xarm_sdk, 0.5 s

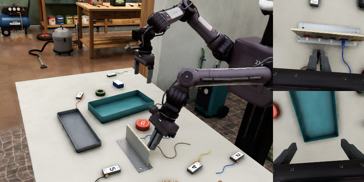R 541 -292 158, 0 0 -100, 0 -100 0, 110. L 698 58 41, 41 -1 -91, -2 -100 0, 7. Base. Camera 1133 623 616, -47 -76 -45, -87 49 7
right.set_servo_cartesian([541.0, -291.7, 157.8, -179.9, 0.1, 0.0])
right.set_gripper_position(850)
left.set_servo_cartesian([698.3, 57.9, 41.3, 179.7, -24.1, -0.8])
left.set_gripper_position(53)
base.move(0.0, 0.0, 0.0)

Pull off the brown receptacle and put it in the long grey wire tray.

right.set_servo_cartesian([541.0, -291.7, 157.8, -180.0, 0.0, 0.0])
left.set_servo_cartesian([695.4, 58.1, 92.6, 180.1, -23.9, -5.0])
left.set_gripper_position(0)
base.move(-0.2, 0.0, 0.0)
